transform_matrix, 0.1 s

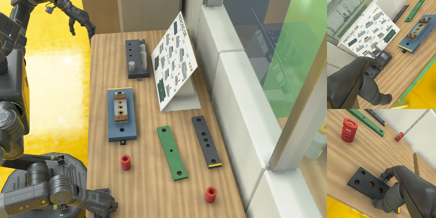R 326 -524 15, 0 0 -100, 99 -13 0, 49, tips 15 15 125, 24 79 125, 6 79 125, -10 40 60, -21 40 54. L 372 272 222, 0 0 -100, -90 43 0, 68, tips 15 -5 124, 23 -88 125, 6 -89 125, -10 -40 66, -21 -39 59. Base. Camera 384 -1108 1163, 19 65 -74, 97 -26 1
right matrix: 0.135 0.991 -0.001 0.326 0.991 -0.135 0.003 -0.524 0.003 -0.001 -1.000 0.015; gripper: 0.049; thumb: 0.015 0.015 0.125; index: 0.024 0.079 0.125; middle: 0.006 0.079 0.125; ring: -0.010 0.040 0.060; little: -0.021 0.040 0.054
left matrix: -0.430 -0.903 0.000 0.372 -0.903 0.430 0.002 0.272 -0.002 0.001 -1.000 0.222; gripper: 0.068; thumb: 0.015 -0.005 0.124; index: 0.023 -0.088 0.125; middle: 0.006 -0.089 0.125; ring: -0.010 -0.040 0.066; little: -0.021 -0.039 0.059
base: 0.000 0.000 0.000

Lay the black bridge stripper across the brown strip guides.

right matrix: 0.134 0.991 0.000 0.326 0.991 -0.134 0.003 -0.523 0.003 0.000 -1.000 0.017; gripper: 0.034; thumb: 0.019 0.059 0.109; index: 0.022 0.055 0.120; middle: 0.006 0.055 0.118; ring: -0.010 0.041 0.058; little: -0.021 0.041 0.052
left matrix: -0.430 -0.903 -0.001 0.371 -0.903 0.430 0.002 0.272 -0.002 0.002 -1.000 0.222; gripper: 0.069; little: -0.022 -0.039 0.058
